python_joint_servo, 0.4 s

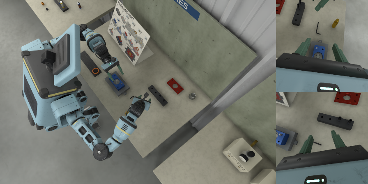R joints 103 85 -58 107 -77 64 -15, 530 -414 123, 52 39 -76, 59 -81 0, 58. L joints 121 2 -68 93 -94 68 7, 447 -194 185, 6 -70 -71, -100 -10 1, 71. Torso joints 338. Base. Camera 298 -790 1390, 16 33 -93, 85 -53 -4
right.servo_j([1.805, 1.476, -1.010, 1.869, -1.351, 1.125, -0.261])
right.gripper.move(0.058)
left.servo_j([2.112, 0.035, -1.184, 1.620, -1.638, 1.180, 0.115])
left.gripper.move(0.071)
torso.move(0.338)
base.move(0.000, 0.000, 0.000)

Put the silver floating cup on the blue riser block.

right.servo_j([1.804, 1.477, -1.010, 1.869, -1.349, 1.124, -0.263])
left.servo_j([2.113, 0.034, -1.184, 1.620, -1.638, 1.181, 0.116])
base.move(0.010, -0.055, 0.000)
